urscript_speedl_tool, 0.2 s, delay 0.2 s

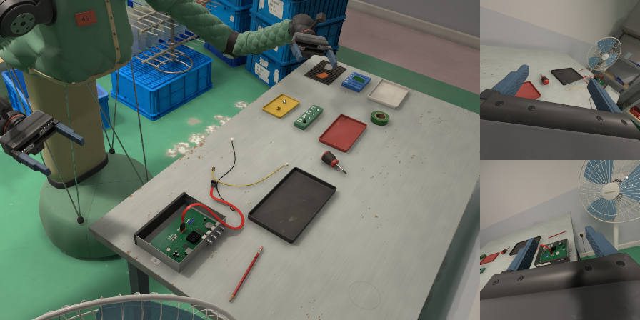R -327 665 763, 87 10 -49, -50 15 -85, 90. L 300 691 1319, 15 7 -99, -97 -18 -16, 110. Camera 904, 5 65 76, 100 -8 0

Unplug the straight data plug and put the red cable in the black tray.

speedl(in_tool([-0.043, -0.050, 0.086, -0.06, -0.26, -0.05]), a=5) # right
rq_move(77) # right
speedl(in_tool([-0.002, 0.000, 0.008, 0.00, 0.00, 0.00]), a=5) # left
rq_move(0) # left
